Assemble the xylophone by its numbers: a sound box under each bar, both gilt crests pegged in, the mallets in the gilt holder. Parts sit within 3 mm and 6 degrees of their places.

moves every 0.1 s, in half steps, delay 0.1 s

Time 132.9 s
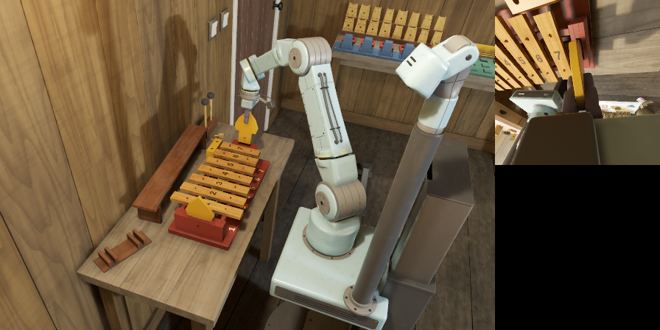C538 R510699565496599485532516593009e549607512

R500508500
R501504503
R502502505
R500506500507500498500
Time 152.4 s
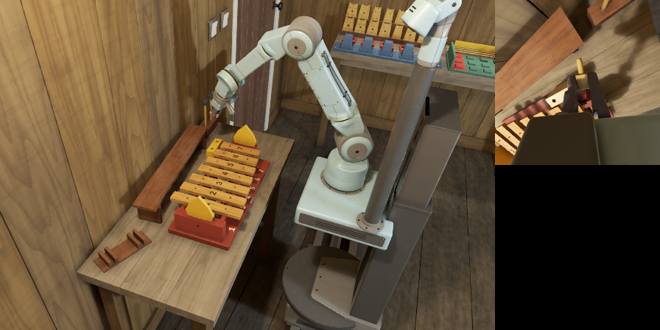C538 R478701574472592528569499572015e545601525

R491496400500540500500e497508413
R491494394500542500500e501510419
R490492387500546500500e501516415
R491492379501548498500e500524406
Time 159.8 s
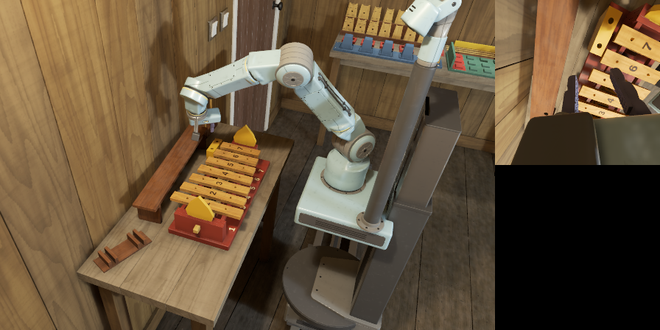C538 R466695548495595530594494534044e538609507

R495498624491448496500
R496500623493448497500
R496500623492448499500
R496500623490448498500
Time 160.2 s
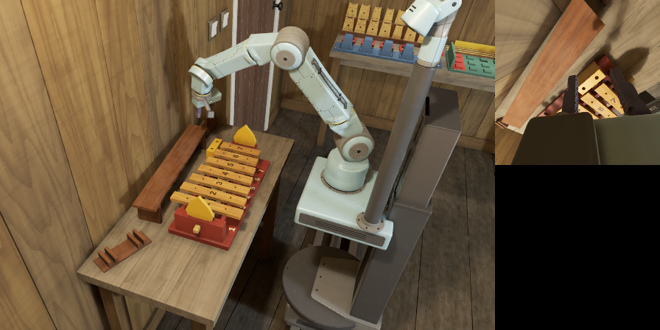C538 R465695575488597520574496568044e537608531

R499500626491448496500
R498502623493448497500
R498504611493454497500
R501514582494466498500
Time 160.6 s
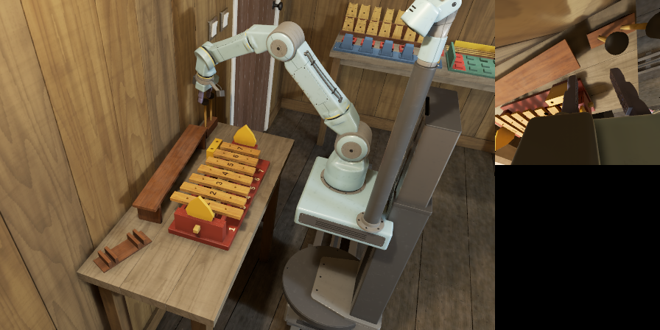C538 R465695601485599508543500590044e536614555

R500520551496478499500
R500512522498490499500
hold
hold
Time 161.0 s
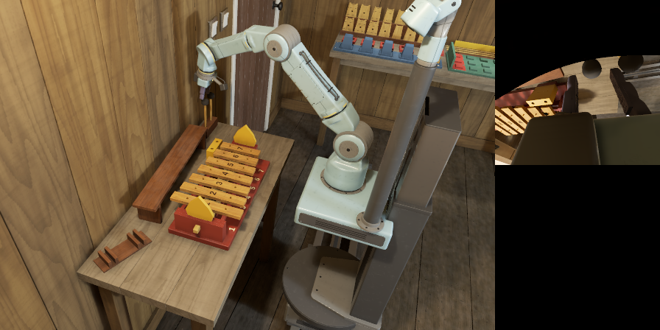C538 R465697608485599504534501594044e535618561

hold
R499516502
R499530502499500502500
R500538500
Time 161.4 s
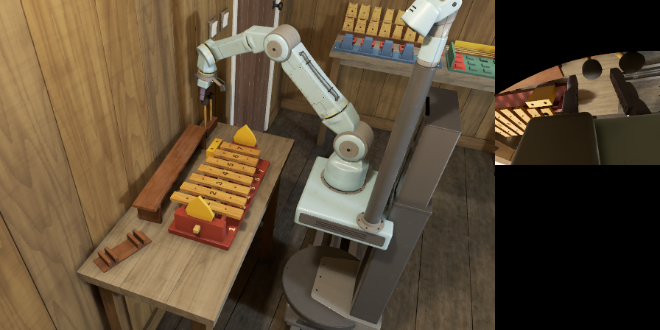C538 R465701608485599504534502594044e534619562

R500536500
R500530504
R503522508
R504510506
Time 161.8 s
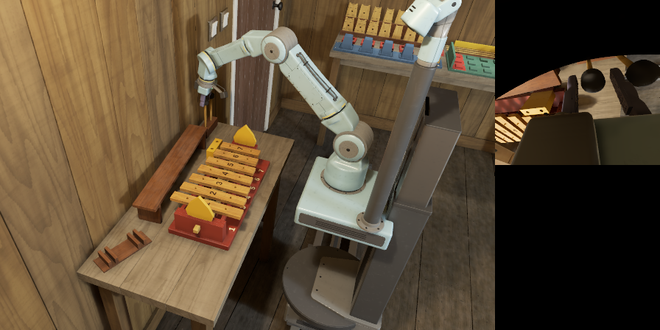C538 R465707609484599504534502594044e533621564

hold
hold
R500500500500500500481
hold
hold
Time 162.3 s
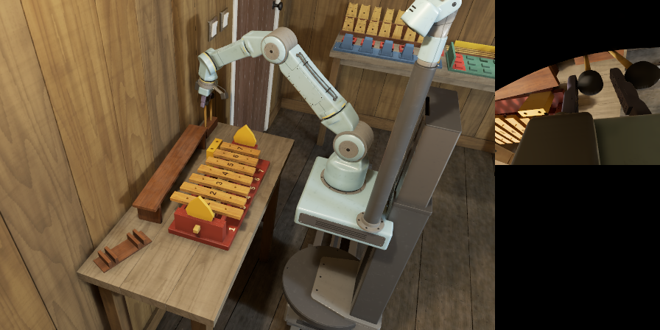C538 R465708609484599504534502594038e533621564

hold
hold
hold
R500490500500500500492
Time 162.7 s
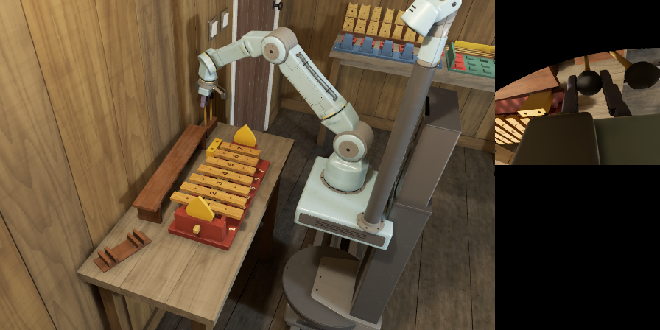C538 R465708609484599504534502594031e533621564

R500472500
R500458500
R500452500
R500444496
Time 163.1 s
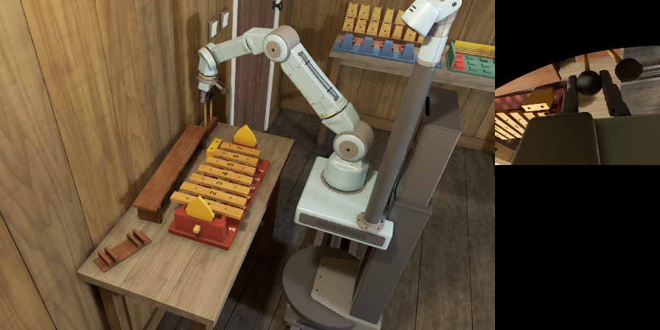C538 R465700609484599504534502594030e535618563

R502434488
R510434469
R516442446
R521458433
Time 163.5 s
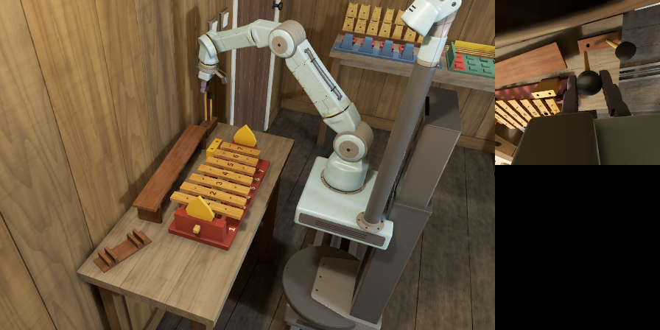C538 R467686602484599504534502594030e540611557

R520478437501498498500
R522488431
R527490412502500501500
R532486399502500501500
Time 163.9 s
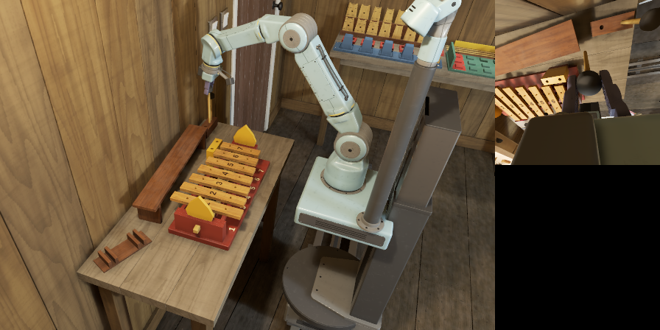C538 R472682586484599505533501594030e548602547

R532486399
R527490412500498500500
R521492429
R517500444
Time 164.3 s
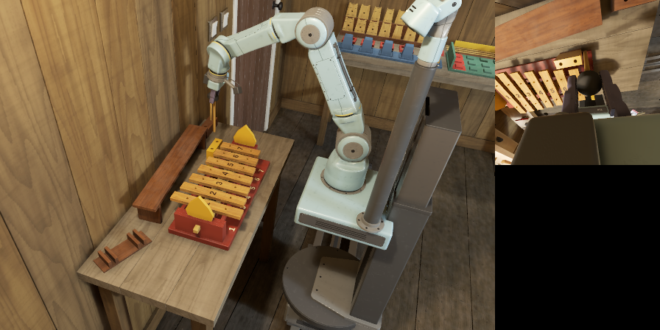C538 R478680567484598505533500595030e556595537

R514512452501500498500
R509514465
R504506484
hold
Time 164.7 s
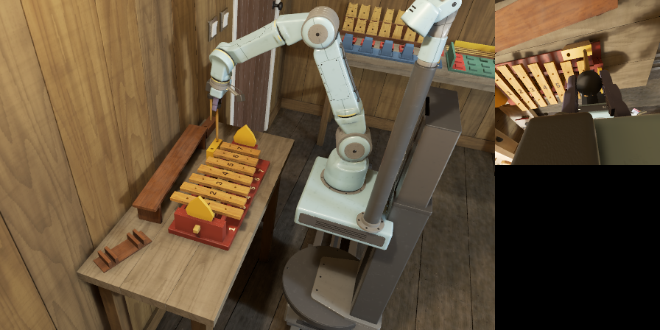C538 R481682559484599506533499595030e558594534

hold
hold
R499508502499500502500
R501516503
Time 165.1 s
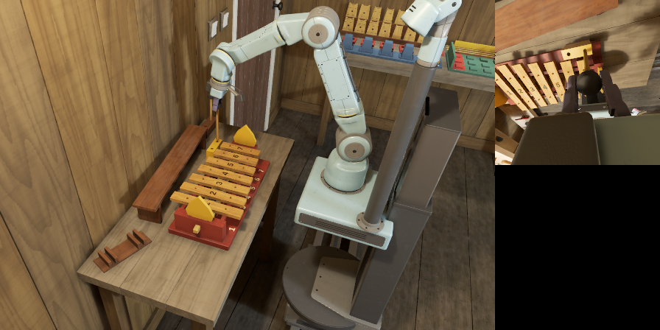C538 R481682559484599506532500595030e558594534

R500522500
R500526500502500501500
R500532500
R500534500
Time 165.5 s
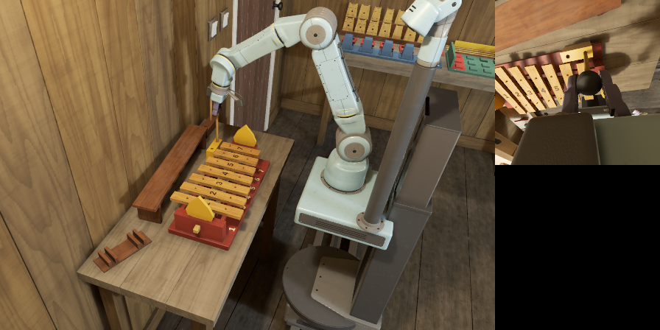C538 R481688559483598506532500595030e556595534

R500534500
R502530501
R499518502
R500506500
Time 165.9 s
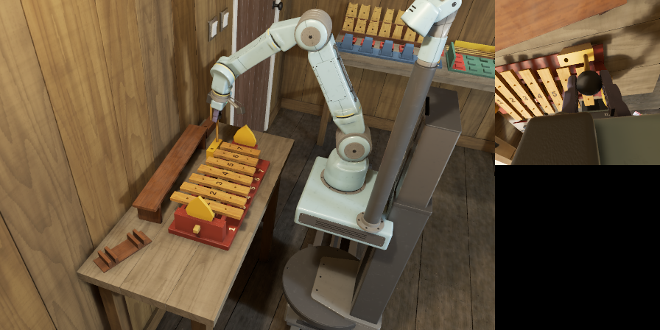C538 R481694559483598506532500595030e553597535

hold
hold
R500500500500500500514
hold
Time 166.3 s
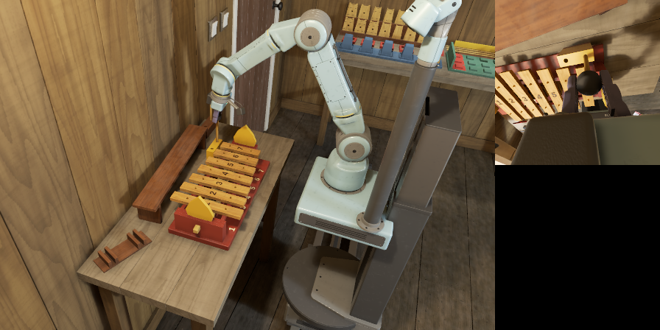C538 R481694559483598506532500595031e553597535

hold
hold
hold
R499500497
R498496495
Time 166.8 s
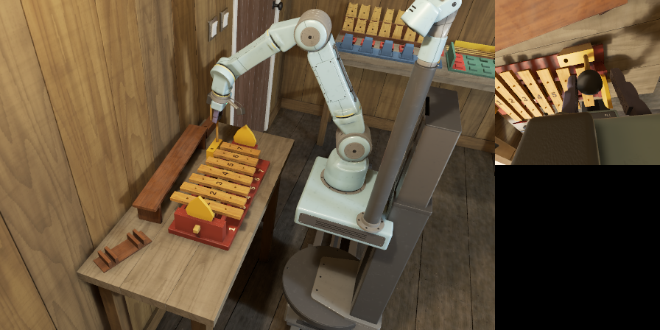C538 R481694559483598506532500595045e553597535

R502476494
R507454498
R506450513498500499500
R500462528499498497500
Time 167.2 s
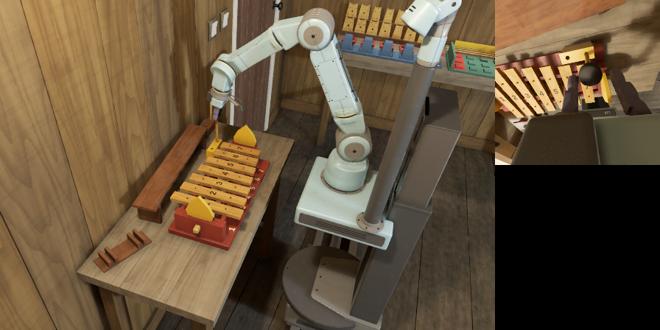C538 R482687559483598506532500595045e557595534

R493486547500494496500
R489504562498492495500
R483516588497490492500
R483520605497488492500e452538552
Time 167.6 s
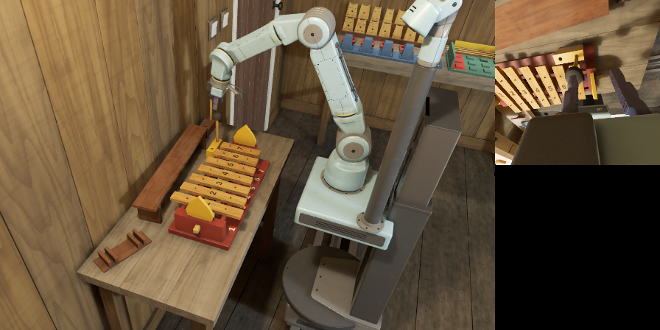C538 R480685570487599504528500596045e553598541

R482522619497486490500
R479524627497486490500
R480524625497486490500
R481522617497486490500
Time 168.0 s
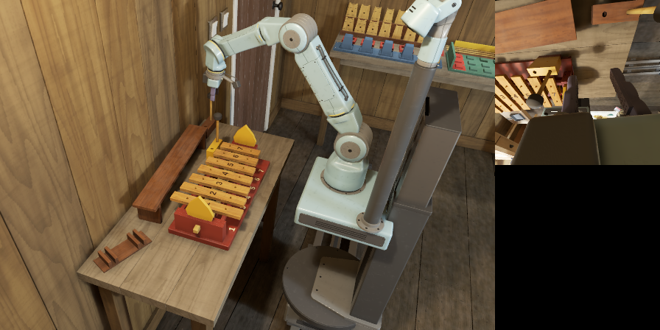C538 R476690597494600500518501598045e541610557

R484518597497488492500
R488518577498492495500
R491522557500494496500
R493528547501494496500
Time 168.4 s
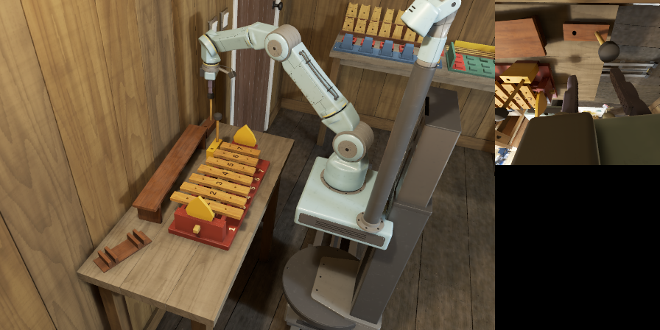C538 R473694617500600498510502599045e534623570

R494520528
R498506510500500500500
hold
hold
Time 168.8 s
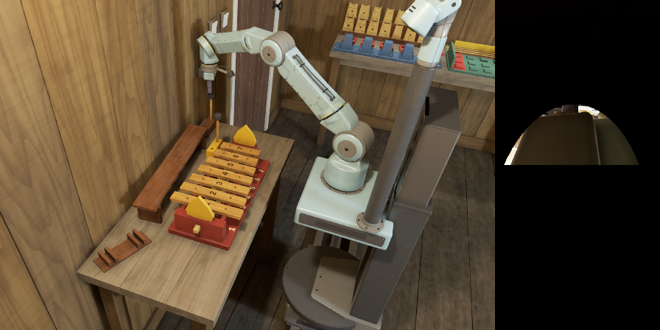C538 R472698622501600498508502600045e533627572

R499516497
R500530496
R501536498
R500534500
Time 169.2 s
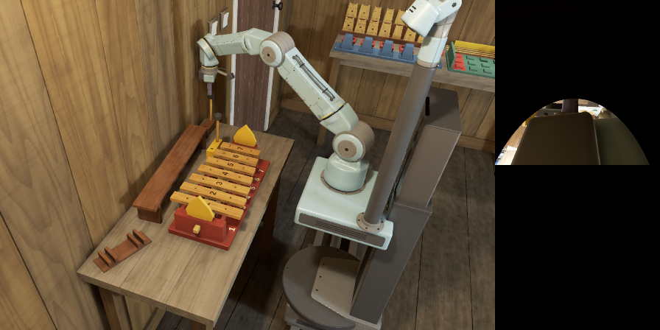C538 R472702621501600498508502600045e532628573

R502532505
R501524509
R501510509
hold
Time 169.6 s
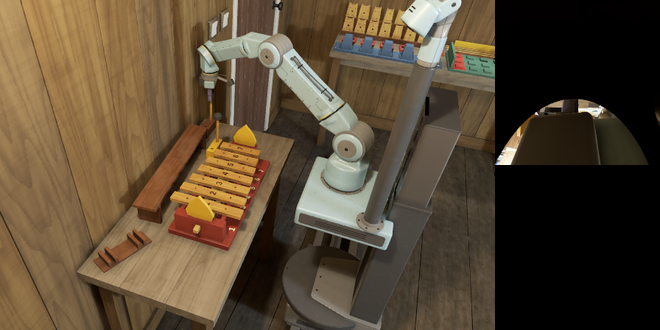C538 R472708623501600498508502600045e531630574

R500500500
hold
R500500500500500500481
hold
hold
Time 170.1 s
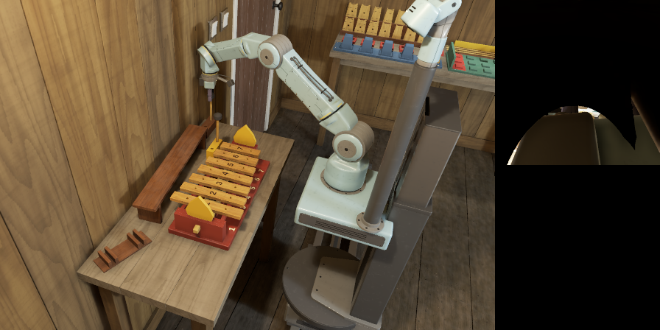C538 R472708623501600498508502600039e531630574

hold
hold
hold
R500496500500500500492
R500480500
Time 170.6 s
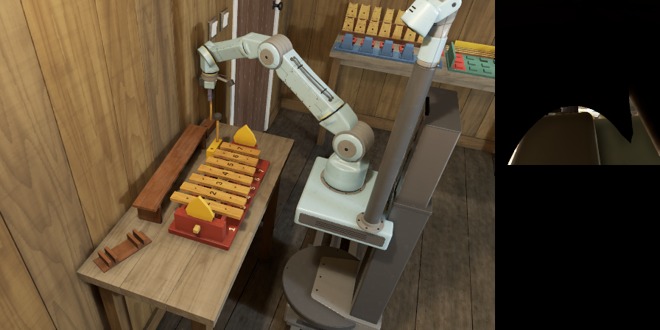C538 R472708623501600498508502600031e531630574

R500460500
R501450498
R500446494500498500500
R502442477500494500500
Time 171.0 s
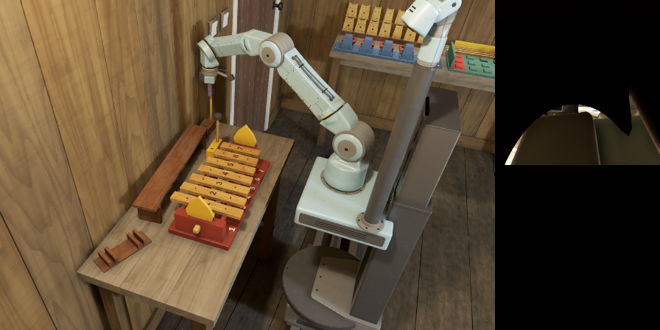C538 R472699623501600498508502600030e533627573

R504440456500492500500
R506444445500490500500
R507450443500488500500
R509438426500484500500
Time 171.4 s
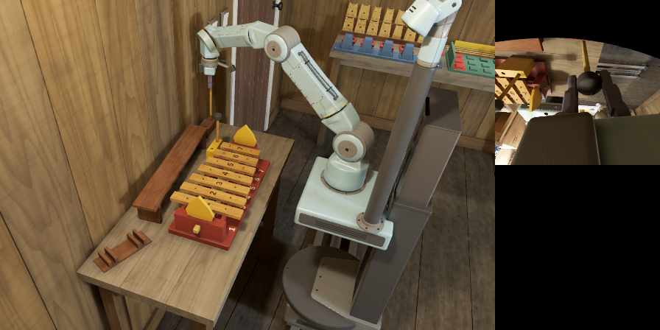C538 R473687613501600498502502600030e538617565

R509424409500480500500
R511416399502478501500
R512418402500480500500
R512416402501480498500
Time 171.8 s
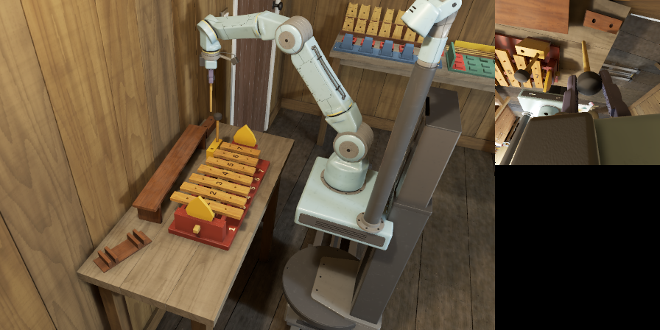C538 R475670593500600499487501599030e546605552

R510416401501480498500
R509422403500480500500
R510430414500482500500
R508442428500484500500
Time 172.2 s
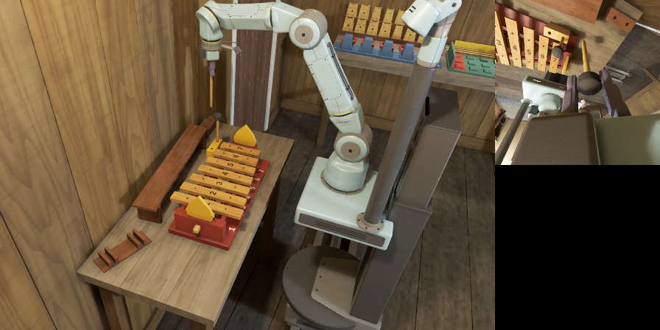C538 R477652572501600500472500596030e554598542

R507460438500486500500
R507488432500486500500
R508516424500484500500
R505550436500486500500
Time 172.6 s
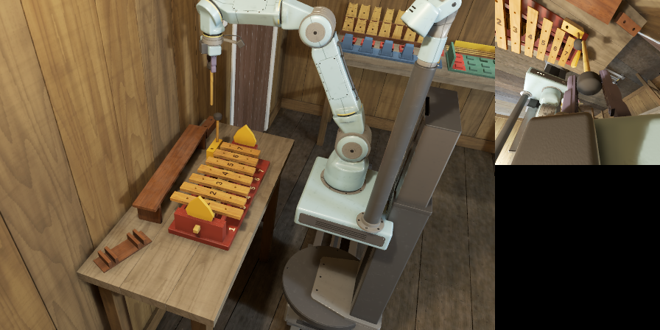C538 R479646557500600500461500592030e559594536

R504576461500492500500
R502588477
R501586485500498500500
R501582492
